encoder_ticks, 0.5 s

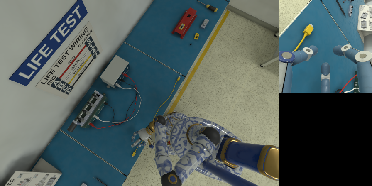R joints -72 69 -70 140 130 106 -80, 421 250 69, 30 80 -52, 90 -5 43, 35, tips 0 -25 147, 22 13 146, -23 13 146. Torso joints 536. Base. Camera 439 149 1139, 11 -21 -97, -89 -46 0
1232,2835,1247,3642,3529,3256,1142,35,0,-25,147,22,13,146,-23,13,146,536,0,0,2048

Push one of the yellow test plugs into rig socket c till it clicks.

1298,2798,1329,3579,3386,3257,990,35,0,-26,147,22,13,146,-23,13,146,536,0,0,2048
